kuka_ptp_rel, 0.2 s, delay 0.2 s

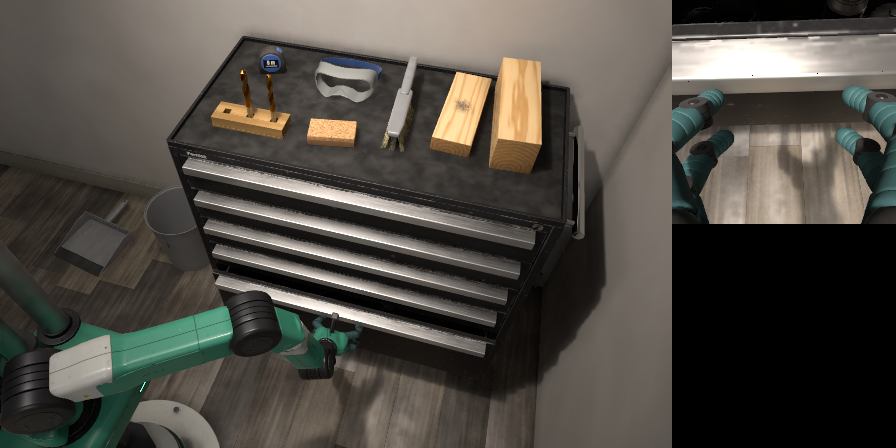R joints -35 83 82 -69 -40 110, 477 479 214, 0 74 -67, 100 -1 0, 87, tips 18 -51 147, 18 52 147, -18 51 147, -18 -51 147. Torso joints 520. Camera 679 -172 1552, -19 59 -78, 96 28 -1

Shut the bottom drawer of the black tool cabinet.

PTP_REL {A1 -0.62, A2 0.32, A3 -1.29, A4 -0.45, A5 0.50, A6 1.34}
GRIP(85.3)
